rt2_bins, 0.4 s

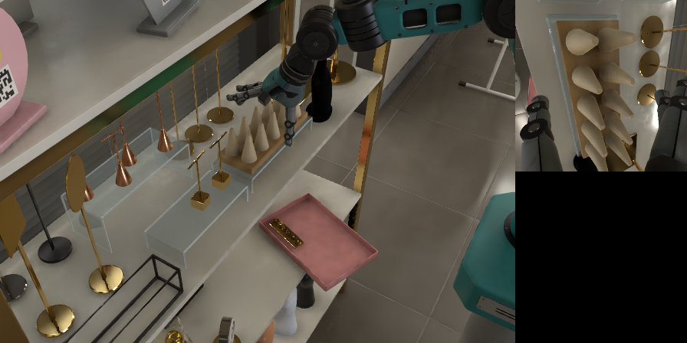R 581 203 556, 41 12 -90, 91 -1 41, 106, tips 0 -65 122, 19 80 114, 0 63 123, -19 83 112. Camera 121 938 1196, 40 -62 -67, -84 -54 0

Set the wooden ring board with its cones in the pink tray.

0 131 129 128 128 130 125 0 128 128 128 128 128 128 128 128 128 128 128 128
